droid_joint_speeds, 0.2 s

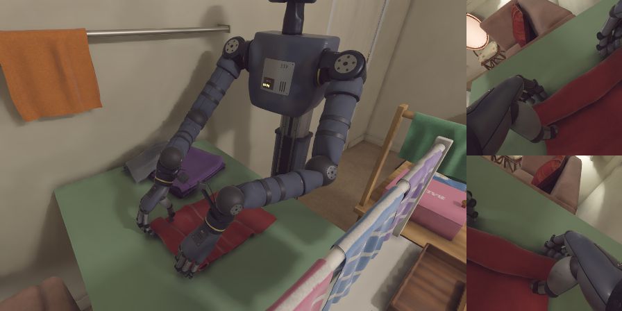R joints 38 10 -44 71 15 -66 53, 635 -65 830, -6 19 -98, 98 -17 -10, 58, tips 15 11 124, 21 84 126, 4 84 125, -13 85 122, -28 87 109. L joints 37 12 -32 67 28 -62 17, 644 106 830, -13 -16 -98, -98 17 10, 58, tips 15 -11 124, 21 -84 126, 4 -84 125, -12 -84 122, -28 -87 109. Torso joints 770. Base. Camera 918 458 1441, -66 -54 -53, -64 76 3

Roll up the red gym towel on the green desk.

[0.03, -0.05, 0.00, -0.16, 0.05, 0.00, -0.05, 0.40, 0.001, -0.002, 0.000, 0.000, 0.000, 0.000, 0.005, 0.000, 0.000, 0.000, 0.000, 0.000, 0.000, 0.000, 0.000, 0.05, -0.05, -0.01, -0.19, 0.03, 0.03, -0.06, 0.40, 0.000, 0.000, 0.000, 0.000, 0.010, 0.000, 0.000, 0.000, 0.000, 0.000, 0.000, 0.000, 0.000, 0.000, 0.000, 0.000, 0.000, 0.000, 0.00]
